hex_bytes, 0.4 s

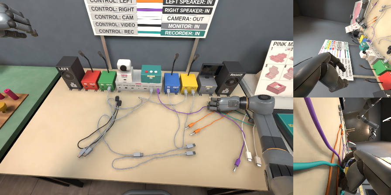R 361 595 448, -34 68 65, -94 -23 -25, 0, tips 18 35 106, 25 60 108, 6 44 70, -13 40 61. L -394 199 444, 5 67 74, -95 27 -17, 11, tips 16 -27 124, 25 -65 125, 6 -43 75, -13 -40 67. Base. Head 0 50. Camera 600, 0 77 64, 100 0 0

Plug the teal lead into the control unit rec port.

794823792800800800FFF7FE81F7F57F07E87FE8008017C67FF80D7D3800800800800800800E37800800800800800800800800800800800800800800800800800
